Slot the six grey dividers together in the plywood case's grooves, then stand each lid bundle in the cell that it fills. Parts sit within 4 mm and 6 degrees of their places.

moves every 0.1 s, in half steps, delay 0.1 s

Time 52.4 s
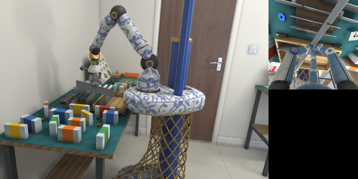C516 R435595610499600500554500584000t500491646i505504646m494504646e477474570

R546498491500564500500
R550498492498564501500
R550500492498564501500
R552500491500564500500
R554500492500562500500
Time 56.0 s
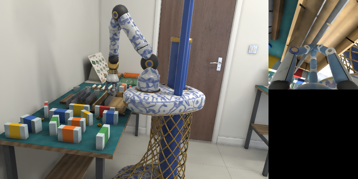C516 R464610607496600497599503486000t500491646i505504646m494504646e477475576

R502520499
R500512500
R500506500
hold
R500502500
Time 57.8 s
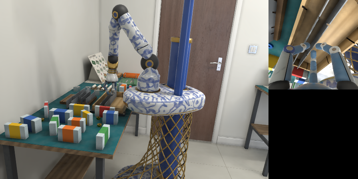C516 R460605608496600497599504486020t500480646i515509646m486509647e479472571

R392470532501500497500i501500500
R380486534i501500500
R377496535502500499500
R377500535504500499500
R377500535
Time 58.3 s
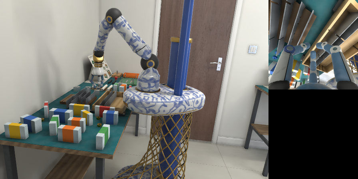C516 R432599616498600498599501486021t500481646i516509647m484509647e465484567

R376500533503500501500
R380500534503502501500
R386502532
R396504528501500502500
R413506525501500502500
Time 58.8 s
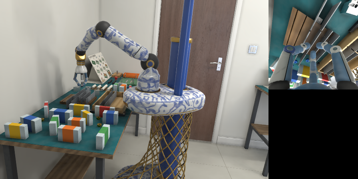C516 R401599623501600499599499486021t500481646i516509647m484509647e452504573

R430510519
R452516514
R472520509
R487514506
R496506501501500502500
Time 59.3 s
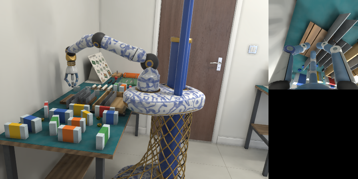C516 R387603627501600500599499486021t500481646i516509647m484509647e448515579

hold
hold
hold
B497507500
B493518500
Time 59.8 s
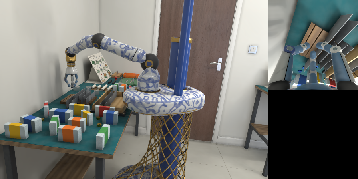C516 R387603627500600500599500486021t500481646i516509647m484509647e448515579

B489528500
B488531500
B489527500
B493518500
R499502503
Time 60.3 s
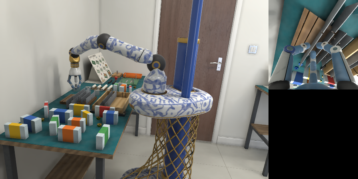C516 R398603617500600500599500486021t500481646i516509647m484509647e459515568

hold
hold
hold
hold
hold
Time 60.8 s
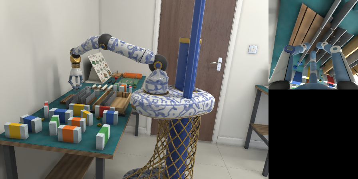C516 R399603616500600500599500486021t500481646i516509647m484509647e459515568

R503524495
R505546490
R504552492
R503540497
R500526500
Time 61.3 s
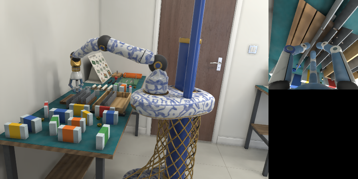C516 R399610615500600500599500485021t500481646i516509647m484509647e458518568

R500518500
hold
hold
hold
hold
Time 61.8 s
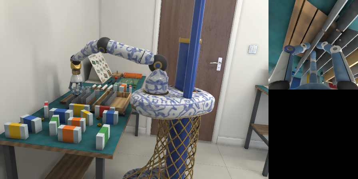C516 R399615615500600500599500485021t500481646i516509647m484509647e457520568

Rt500502500i498499500m503499500
Rt500504500i496498500m505498500
Rm505497500
Rt500504501i496497500m505497500
Rt500504501i496497500m505497500
Rt500505500i496497500m505497500
Rt500506500i495497500m505497500
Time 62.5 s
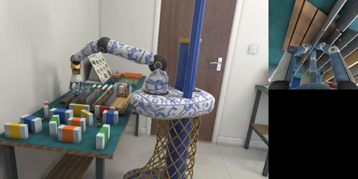C516 R399615615500600500599500485008t500487647i511506647m491505647e457520568

Rt500501499i495497499m505497499
Rt500504498i495497498m506496497
R502498499t500512493i486492491m515490489
R501482497t500521488i479487483m522486481
R499460498t500522486i476486480m524485479
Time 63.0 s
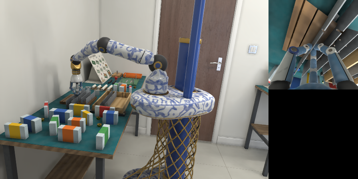C516 R399614615500600500599500485001t500489647i507504646m495504647e458519568

R502436499t500522487m524485480
R510422499500496500500t500521487m524485480
R532430494499476498500
R554446491499452498500
R564468489499440498500
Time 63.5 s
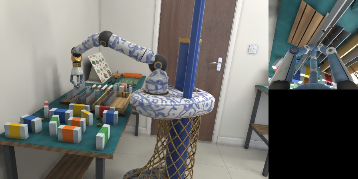C516 R402599615500600500600500492000t500491646i506504645m496504646e461509565

R564484489499436498500
R560494490499434496500
R556498492499434496500
R552500491499436498500
R550500492499436498500
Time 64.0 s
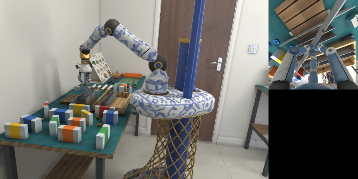C516 R419595612500600500585500552000t500491646i506504645m496504646e471491564

R550498492499434498500
R548498492499436498500
R546500493497436499500
R544500494497436499500
R544498494499434498500
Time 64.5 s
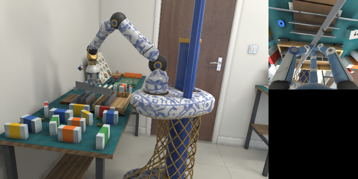C516 R431595611500600500547500588000t500491646i506504645m496504646e478484566

R544498492499436498500
R544500492497436499500
R544500494497436499500
R544498494499436498500
R546498491499436498500
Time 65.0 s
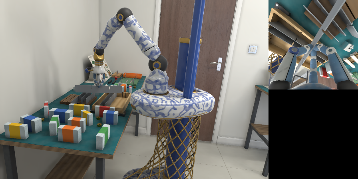C516 R443595609500600500484500599000t500491646i506504645m496504646e488476570

R546500491497436499500
R548500492497436499500
R548500492497436499500
R550498492499436498500
R554498492499436498500
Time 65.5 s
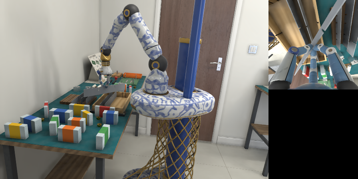C516 R454595607501600500437500577000t500491646i506504645m496504646e495472572

R556500492497436499500
R556502492497440499500
R556506490497446499500
R550512492499454498500
R544518492499462498500
